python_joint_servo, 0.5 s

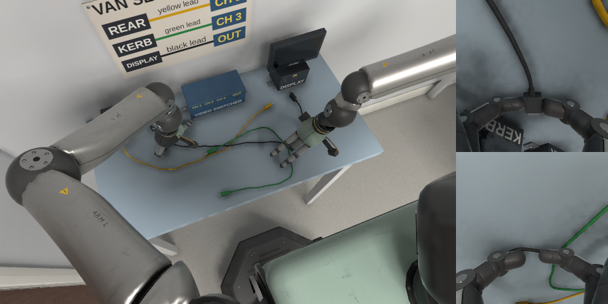R joints 94 45 -124 123 -46 -21 47, 439 -150 3, 20 21 -96, -40 91 11, 14, tips 0 -16 129, 23 101 131, 0 15 131, -23 101 130. L joints 89 35 -112 92 -66 -17 96, 589 245 1, 22 14 -97, -64 76 -4, 18, tips 0 20 128, 23 -102 130, 0 -16 131, -23 -103 129. Torso joints 719. Base. Camera 138 181 824, 39 -12 -91, -35 -94 -3
right.servo_j([1.645, 0.779, -2.164, 2.152, -0.804, -0.371, 0.815])
right.gripper.move(0.014)
right.move_thumb(0.000, -0.016, 0.129)
right.move_index(0.023, 0.101, 0.131)
right.move_middle(0.000, 0.015, 0.131)
right.move_ring(-0.023, 0.101, 0.130)
left.servo_j([1.547, 0.619, -1.957, 1.600, -1.160, -0.298, 1.682])
left.gripper.move(0.018)
left.move_thumb(0.000, 0.020, 0.128)
left.move_index(0.023, -0.102, 0.130)
left.move_middle(0.000, -0.016, 0.131)
left.move_ring(-0.023, -0.103, 0.129)
torso.move(0.719)
base.move(0.000, 0.000, 0.000)

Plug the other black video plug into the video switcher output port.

right.servo_j([1.642, 0.784, -2.167, 2.150, -0.801, -0.369, 0.811])
right.gripper.move(0.018)
right.move_thumb(0.000, -0.020, 0.132)
right.move_index(0.023, 0.103, 0.129)
right.move_middle(0.000, 0.015, 0.130)
right.move_ring(-0.023, 0.103, 0.129)
left.servo_j([1.540, 0.617, -1.961, 1.596, -1.153, -0.301, 1.680])
left.gripper.move(0.001)
left.move_thumb(0.000, 0.004, 0.119)
left.move_index(0.023, -0.096, 0.135)
left.move_middle(0.000, 0.012, 0.113)
left.move_ring(-0.023, -0.092, 0.138)
